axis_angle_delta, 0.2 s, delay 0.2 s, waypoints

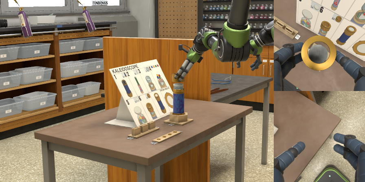R 406 -429 243, 46 -30 -84, -69 -71 -12, 53, tips 0 -36 145, 12 34 146, -12 34 146. L 577 -99 223, 48 31 -82, 54 -84 0, 52, tips 0 34 145, 12 -35 147, -12 -35 147. Base. Camera -581 1553 540, 64 -74 -19, -76 -65 -2

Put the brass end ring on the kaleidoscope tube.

right position: 0.0 0.0 0.0; gripper: 5.3; thumb: 0.0 0.0 0.0; index: 0.0 0.0 0.0; middle: 0.0 0.0 0.0
left position: 0.0 0.0 -0.3; rotation: 0.18 0.39 -0.90 0.8; gripper: 3.7; thumb: 0.0 -1.7 -0.4; index: 0.0 1.4 -0.3; middle: 0.0 1.5 -0.3
base: 0.0 0.0 0.0
